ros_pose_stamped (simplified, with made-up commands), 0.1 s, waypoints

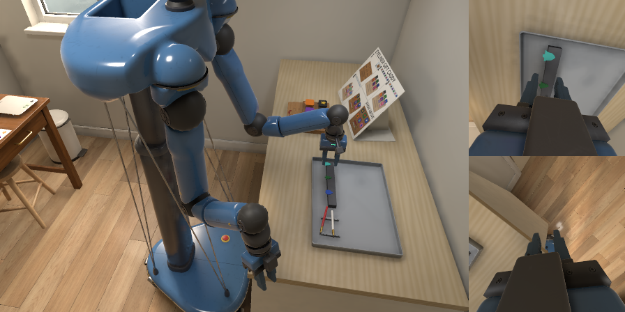R 331 -427 960, 22 -18 -96, -64 -77 0, 28. L 529 141 916, 5 0 -100, 100 -2 5, 35. Base. Camera 335 -897 1840, -14 73 -67, 99 17 -1
right_pose: {position: {x: 0.3314, y: -0.4271, z: 0.9603}, orientation: {x: 0.930, y: -0.339, z: 0.135, w: 0.050}}
right_gripper: {position: 0.0277}
left_pose: {position: {x: 0.5295, y: 0.1405, z: 0.9157}, orientation: {x: 0.715, y: 0.699, z: 0.017, w: 0.018}}
left_gripper: {position: 0.0350}
base: {forward: 0.0000, left: 0.0000, turn_left: 0.000}

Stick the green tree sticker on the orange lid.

right_pose: {position: {x: 0.3310, y: -0.4264, z: 0.9602}, orientation: {x: 0.931, y: -0.336, z: 0.136, w: 0.045}}
left_pose: {position: {x: 0.5333, y: 0.1080, z: 0.9026}, orientation: {x: 0.704, y: 0.710, z: 0.003, w: 0.005}}
